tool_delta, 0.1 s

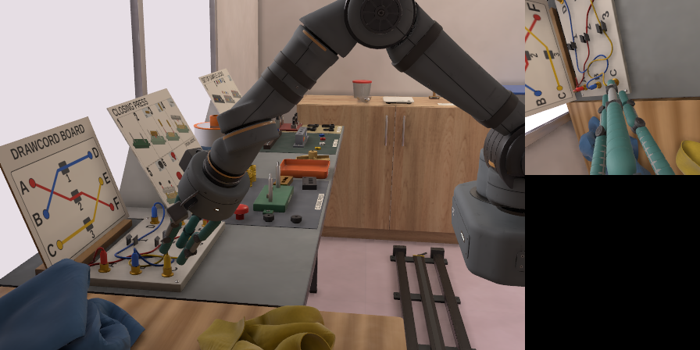R -150 382 974, -43 79 43, 89 31 33, 25. Base. Camera 457, 0 25 97, 100 0 0

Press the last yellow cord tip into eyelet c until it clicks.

R500500501500500500500
